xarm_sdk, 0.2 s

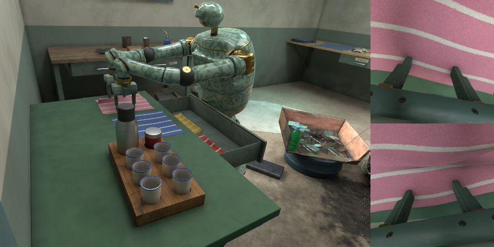R 673 -112 814, 0 2 -100, 99 13 0, 70. L 676 52 813, 0 0 -100, -100 6 0, 70. Base. Camera 976 1137 1297, -46 -76 -45, -87 49 6
right.set_servo_cartesian([673.1, -111.8, 813.9, -179.9, -1.1, 97.2])
right.set_gripper_position(543)
left.set_servo_cartesian([675.5, 52.0, 813.5, 180.0, -0.1, -93.3])
left.set_gripper_position(543)
base.move(0.0, 0.0, 0.0)

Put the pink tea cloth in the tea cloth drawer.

right.set_servo_cartesian([673.2, -111.9, 811.0, -179.8, -1.1, 97.2])
left.set_servo_cartesian([675.3, 52.1, 810.0, 179.7, -0.1, -93.3])
